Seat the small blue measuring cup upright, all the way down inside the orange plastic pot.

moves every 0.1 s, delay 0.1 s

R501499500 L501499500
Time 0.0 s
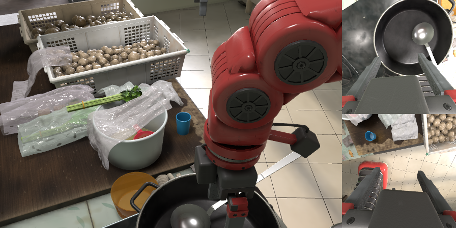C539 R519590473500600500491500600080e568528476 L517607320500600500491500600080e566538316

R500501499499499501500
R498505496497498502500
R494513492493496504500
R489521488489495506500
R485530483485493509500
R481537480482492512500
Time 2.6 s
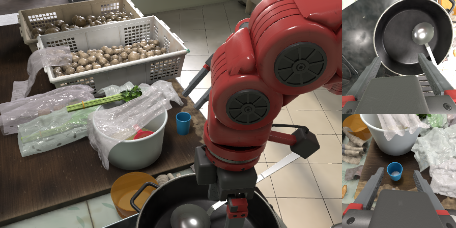C539 R513646440433566466460506592063e593608427 L517607320500600500491500600080e566539316

L501499501
R502500498501501502500
hold
hold
hold
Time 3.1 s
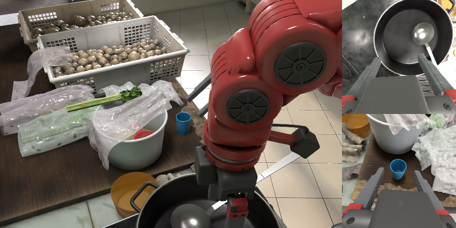C539 R515648438428563471462500593063e598611422 L517607320500600500491500600080e566539316

hold
R500499501
R500500500 L501498500
R497502499
R494505496500500500497
R489512494
R484519492
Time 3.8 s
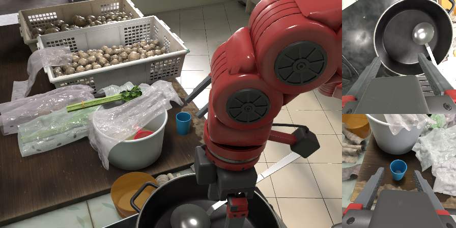C539 R514649437428563471462500593063e598611422 L517607320500600500491500600080e566539316

R482522492
R483521493500500500497
R487517494
R491512496500500500497
R495507498
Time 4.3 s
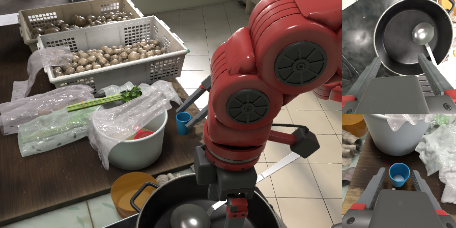C539 R508657434428563471462500593054e596614423 L517607320500600500491500600080e566539316

R498502500500500501497
R500500501
R501499500500500500497
hold
R500499500500500500497
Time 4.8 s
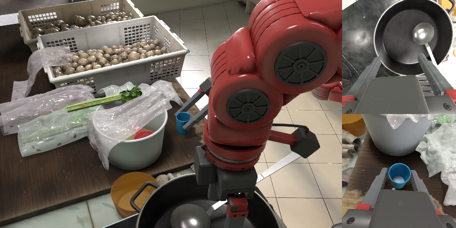C539 R507659434428563471462500593048e595615424 L517607320500600500491500600080e566539316

hold
R501499501500500500497
hold
R501499500500500500497
R501499500
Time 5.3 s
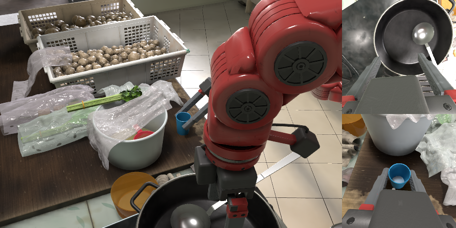C539 R506659434428563471462500593040e595615424 L517607320500600500491500600080e566539316

R501499500500500500497
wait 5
R501498501
hold
hold
R502492498
R504486492
R508480479
R510478464e513492470
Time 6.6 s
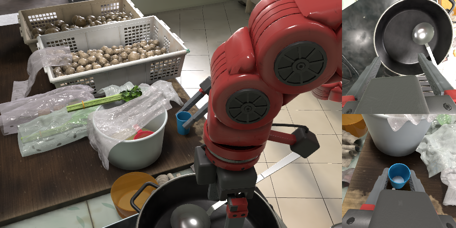C539 R507657433428563471462500593040e595615423 L517607320500600500491500600080e566539316

R509478447 L502499500
R505478436500499501500e517493460
R497479429e512494462
R488480428
R478480430 L501499501
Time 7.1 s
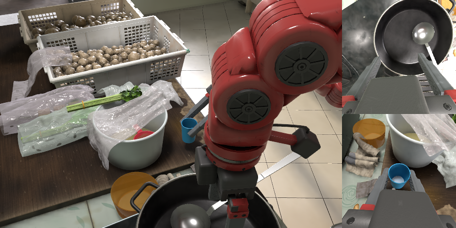C539 R509649414428563470462500592040e601611409 L517607320500600500491500600080e566539316

R470481433500499500500e483491478
R461483438e472492487
R454485444e462490495
R448490450
R445494457
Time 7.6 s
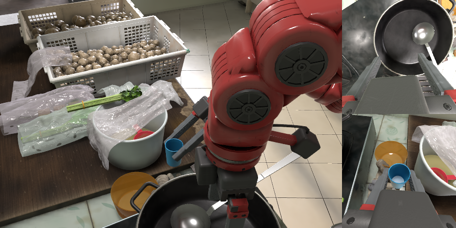C539 R497643388429564470461499592040e595607401 L517607320500600500491500600080e566539316

R448499467
R456506477
R469511487
R480514494
R491511499
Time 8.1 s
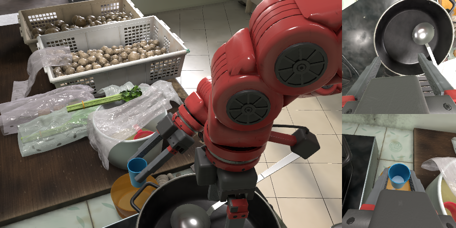C539 R478642373429563470461499592040e576602405 L517607320500600500491500600080e566539316

hold
hold
hold
hold
hold
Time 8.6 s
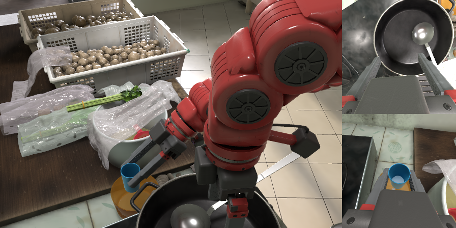C539 R475646373429563470461500592040e572601408 L517607320500600500491500600080e566539316

R500506501
R500513501
R500525502
R500533501
R501536501
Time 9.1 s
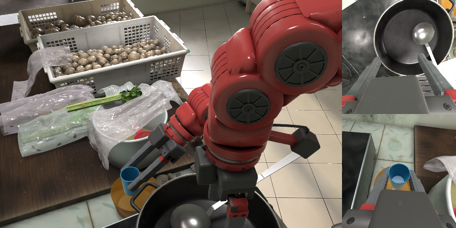C539 R475650373429563470461500592040e572603409 L517607320500600500491500600080e566539316

R501533502
R501524501
R501518502
R501512501
R502509500
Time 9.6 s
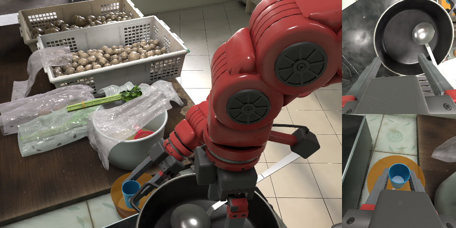C539 R474662373429563470461500592040e569606412 L517607320500600500491500600080e566539316

R501505501
R501501501
hold
hold
R501500501500500500509
hold
